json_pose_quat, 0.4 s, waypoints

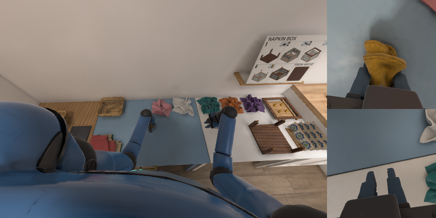R 535 -179 942, 11 22 -97, 93 32 18, 22. L 492 238 798, 15 1 -99, 32 -95 4, 34. Base. Camera 98 19 1690, 54 15 -83, 27 -96 0
{"right": {"position": [0.535, -0.179, 0.942], "rotation": [0.020, -0.572, -0.811, -0.124], "gripper": 0.022}, "left": {"position": [0.492, 0.238, 0.798], "rotation": [0.009, 0.984, 0.163, 0.073], "gripper": 0.034}, "base": [0.000, 0.000, 0.000]}

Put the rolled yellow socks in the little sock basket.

{"right": {"position": [0.535, -0.179, 0.941]}, "left": {"position": [0.491, 0.241, 0.798], "gripper": 0.024}}
